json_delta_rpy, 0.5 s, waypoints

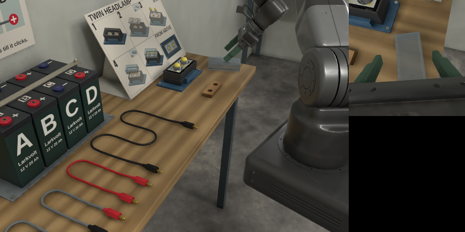R 552 -377 68, 55 35 -76, 54 -84 0, 92. Base. Camera -95 657 585, 55 -62 -56, -75 -66 0

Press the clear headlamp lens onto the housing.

{"arm": {"position": {"x": 11.6, "y": 1.5, "z": -25.8}, "rotation": {"roll": 0.1, "pitch": -0.1, "yaw": 1.6}, "grip": 0.73}, "base": {"forward": 0.4, "left": -0.3, "turn_left": 0.0}}
